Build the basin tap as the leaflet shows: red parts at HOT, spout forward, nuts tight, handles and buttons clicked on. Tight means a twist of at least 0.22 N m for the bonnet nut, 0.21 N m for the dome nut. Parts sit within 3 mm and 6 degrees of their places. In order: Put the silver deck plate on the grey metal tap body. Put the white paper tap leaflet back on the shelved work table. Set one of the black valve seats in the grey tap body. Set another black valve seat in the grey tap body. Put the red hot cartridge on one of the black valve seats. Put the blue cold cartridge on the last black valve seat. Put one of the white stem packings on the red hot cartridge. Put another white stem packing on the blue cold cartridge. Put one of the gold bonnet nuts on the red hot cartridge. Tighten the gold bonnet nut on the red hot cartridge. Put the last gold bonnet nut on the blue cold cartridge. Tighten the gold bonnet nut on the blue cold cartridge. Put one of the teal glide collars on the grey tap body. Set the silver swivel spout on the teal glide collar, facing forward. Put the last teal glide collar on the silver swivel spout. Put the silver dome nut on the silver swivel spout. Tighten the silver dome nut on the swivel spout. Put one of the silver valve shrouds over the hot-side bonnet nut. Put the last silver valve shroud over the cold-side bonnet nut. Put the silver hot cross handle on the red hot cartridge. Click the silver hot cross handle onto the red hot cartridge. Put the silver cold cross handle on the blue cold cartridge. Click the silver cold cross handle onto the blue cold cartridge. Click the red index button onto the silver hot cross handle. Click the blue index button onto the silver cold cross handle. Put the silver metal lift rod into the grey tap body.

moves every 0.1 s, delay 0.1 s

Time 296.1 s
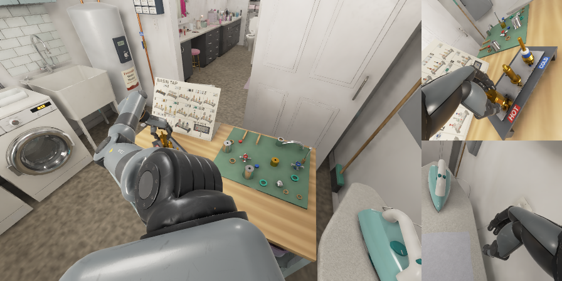C542 R630608200500600500592500540034t517521623i526572625m506572625r485572621e550601134 L435641416499600505404500473028t517477623i525432624m506432625r486457556e437581327 E577543

Lt501488498i500506499m500507498
Lt501495499i500502499m500503499
L500500499499498500500t500501500i500499500m500499500
L500500499499488500500i500499500
L500500499500475500500t500502500i500498500m500498500
L500500499500461501500t501502500i500497500m500498500
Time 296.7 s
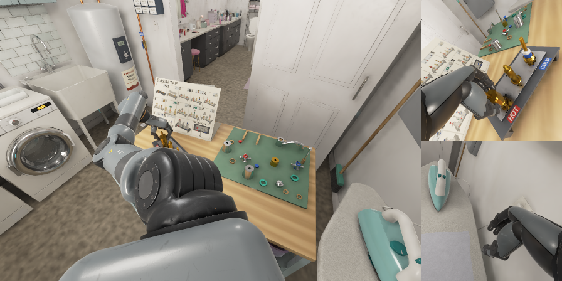C542 R630608200500600500592500540034t517521623i526572625m506572625r485572621e550601134 L435641416498600504406500466032t517479623i526430624m506430625r486457556e436582325 E577543

L501500499500450501500t501505500i501495500m500494500r500500501e491529450
L502500500501445500500t500504500i501494500m500493499r500501505e503535454
L502499502502445499500i500496500r500503506
L503499503502445500500m500498499r500502507e521533478
L503500503501444500500m500501500r500501505
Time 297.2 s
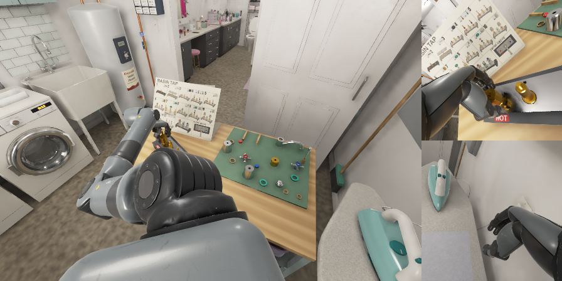C542 R630608201500600500592500540034t517521623i526572625m506572625r485572621e551601134 L436641416496600503466502406043t517483623i526424625m506422625r487458560e434595304 E577543

L502500503501443501500r500500504
L501499503501443501500r500500503
L501499502501444501500
L500499502500444501500
L499499502500451502500
